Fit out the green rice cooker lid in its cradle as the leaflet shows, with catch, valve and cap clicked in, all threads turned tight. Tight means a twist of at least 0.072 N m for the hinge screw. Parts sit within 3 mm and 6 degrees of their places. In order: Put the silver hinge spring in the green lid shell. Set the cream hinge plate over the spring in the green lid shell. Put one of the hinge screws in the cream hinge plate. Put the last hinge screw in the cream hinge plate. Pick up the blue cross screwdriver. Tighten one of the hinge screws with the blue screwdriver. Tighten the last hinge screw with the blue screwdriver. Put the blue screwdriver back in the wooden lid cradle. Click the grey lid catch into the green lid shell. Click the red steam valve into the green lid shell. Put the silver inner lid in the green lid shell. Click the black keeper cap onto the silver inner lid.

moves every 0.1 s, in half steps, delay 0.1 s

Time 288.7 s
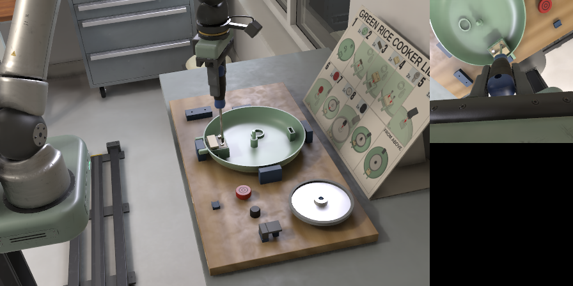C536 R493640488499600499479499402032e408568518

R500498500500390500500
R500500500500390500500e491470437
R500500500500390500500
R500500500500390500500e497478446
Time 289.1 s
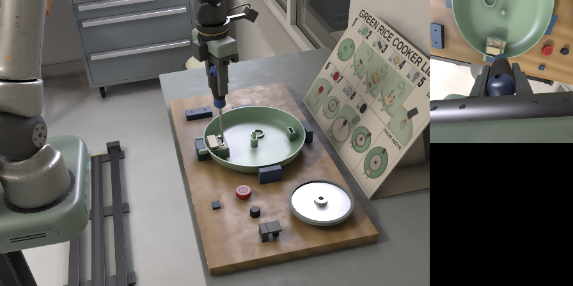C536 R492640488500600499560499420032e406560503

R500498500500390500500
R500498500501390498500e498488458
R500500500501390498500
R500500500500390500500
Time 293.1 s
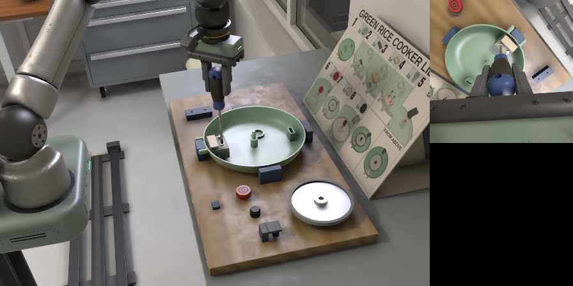C536 R492640488499600501411499546032e419592539

R502498501500392500500
R500498500500390500500
R500500500500390500500e476450460
R500500500500390500500
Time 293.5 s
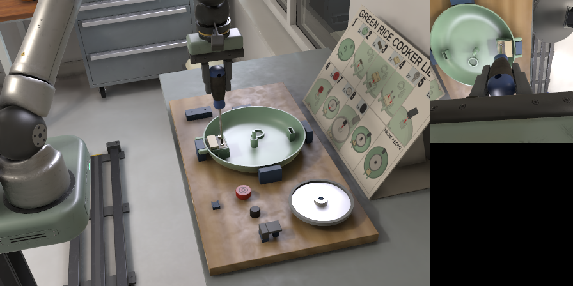C536 R492640488499600500404499471032e414581532

R500500500500390500500e476450453
R498498499500390500500
R500500500500390500500e481454444
R500498500500390500500
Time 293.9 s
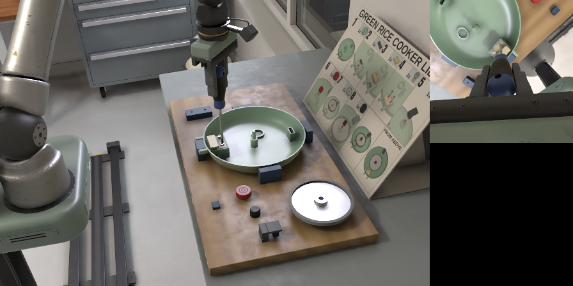C536 R492640488499600499459499409032e409570521

R500498500500390500500e486460438
R500498500500390500500
R500500500500390500500e491468437
R500500500500390500500
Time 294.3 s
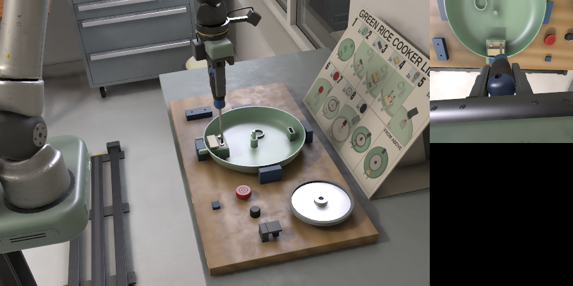C536 R492640488500600499542499409032e406561507

R500500500500390500500e495480445
R500500500500390500500
R500500500500390500500e500486459
R500498500501390498500
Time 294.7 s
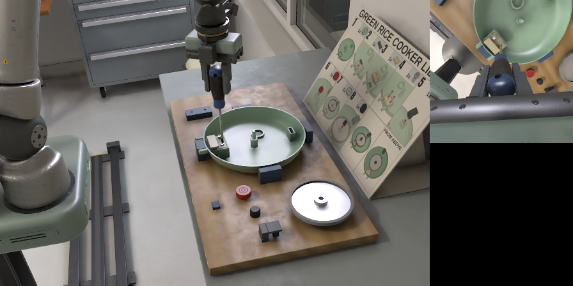C536 R492640488501600499596499472032e405556494

R500500503500390500500
R500500500500390500500e502496478
R500500500500390500500
R498500499500398500500
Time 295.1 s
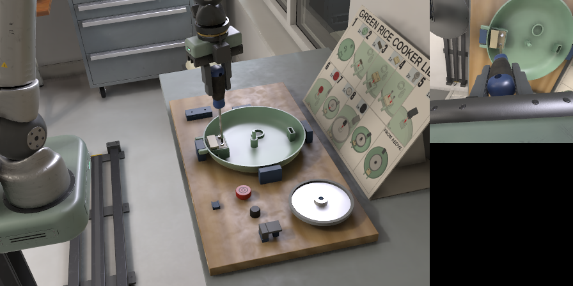C536 R493640488501600500584499554032e405554487

R500500500500438500500
R500498500500480500500
hold
R500500500
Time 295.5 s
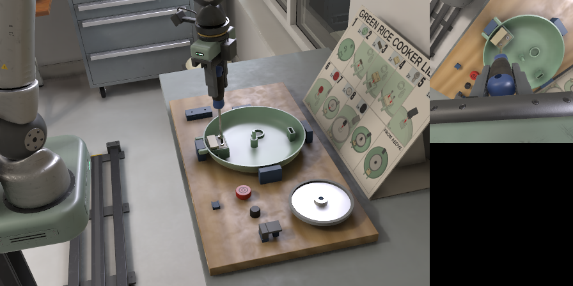C536 R492640488501600501548499587032e406554484

R500502500500500500500
R500506500
R500508500500508500500
R500506500500546500500e500504513
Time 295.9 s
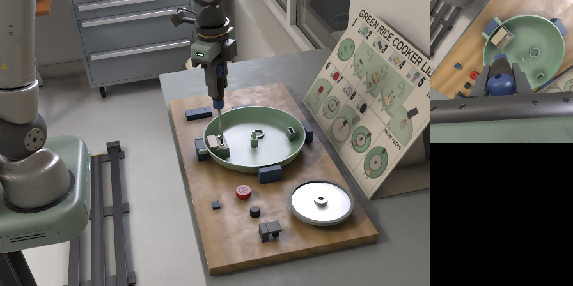C536 R492641488501600501548499588032e406554485

R500504500500588500500
R500504500500606500500
R500504500500610500500e499506527
R500504500500610500500
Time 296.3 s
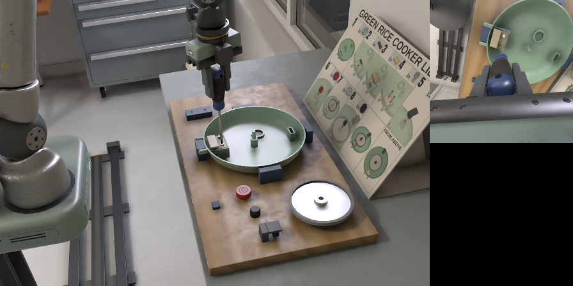C536 R492641488501600500587499549032e406555487

R500504503500610500500e499510537
R502504501500610500500
R502504501500610500500e501516550
R500504500498610499500
